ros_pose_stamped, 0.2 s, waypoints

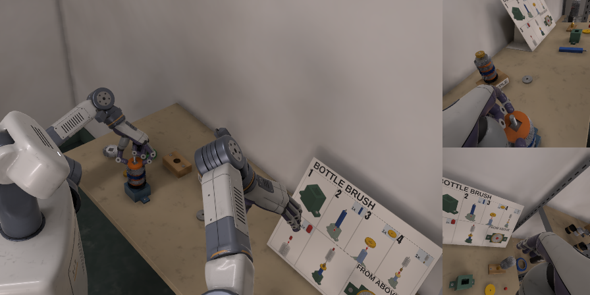R 518 59 1214, 0 0 -100, 100 0 0, 96, tips 15 -12 123, 21 106 124, 4 106 125, -13 107 122, -28 104 102. L 233 573 923, -6 -42 -91, -99 12 1, 26, tips 16 -18 107, 16 -74 108, 6 -45 62, -10 -43 56, -22 -42 51. Base. Camera 299 -742 2116, 11 75 -65, 99 -12 3
right_pose: {position: {x: 0.5176, y: 0.0586, z: 1.2136}, orientation: {x: -0.707, y: -0.707, z: 0.000, w: 0.000}}
right_gripper: {position: 0.0960}
right_thumb: {thumb_x: 0.0149, thumb_y: -0.0120, thumb_z: 0.1231}
right_index: {index_x: 0.0211, index_y: 0.1056, index_z: 0.1242}
right_middle: {middle_x: 0.0040, middle_y: 0.1063, middle_z: 0.1253}
right_ring: {ring_x: -0.0125, ring_y: 0.1067, ring_z: 0.1216}
right_little: {little_x: -0.0281, little_y: 0.1044, little_z: 0.1022}
left_pose: {position: {x: 0.2331, y: 0.5734, z: 0.9234}, orientation: {x: 0.647, y: -0.731, z: 0.141, w: 0.165}}
left_gripper: {position: 0.0263}
left_thumb: {thumb_x: 0.0164, thumb_y: -0.0182, thumb_z: 0.1068}
left_index: {index_x: 0.0163, index_y: -0.0743, index_z: 0.1077}
left_middle: {middle_x: 0.0063, middle_y: -0.0448, middle_z: 0.0623}
left_ring: {ring_x: -0.0098, ring_y: -0.0429, ring_z: 0.0558}
left_little: {little_x: -0.0218, little_y: -0.0417, little_z: 0.0512}
base: {forward: 0.0000, left: 0.0000, turn_left: 0.000}

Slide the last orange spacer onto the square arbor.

right_pose: {position: {x: 0.5177, y: 0.0586, z: 1.2135}, orientation: {x: -0.707, y: -0.707, z: 0.000, w: 0.000}}
left_pose: {position: {x: 0.2331, y: 0.5734, z: 0.9164}, orientation: {x: 0.647, y: -0.731, z: 0.141, w: 0.164}}
left_gripper: {position: 0.0109}
left_thumb: {thumb_x: 0.0165, thumb_y: -0.0244, thumb_z: 0.1054}
left_index: {index_x: 0.0173, index_y: -0.0667, index_z: 0.1056}
left_middle: {middle_x: 0.0063, middle_y: -0.0448, middle_z: 0.0622}
left_ring: {ring_x: -0.0100, ring_y: -0.0423, ring_z: 0.0560}
left_little: {little_x: -0.0212, little_y: -0.0412, little_z: 0.0515}
base: {forward: -0.0001, left: 0.0000, turn_left: 0.000}
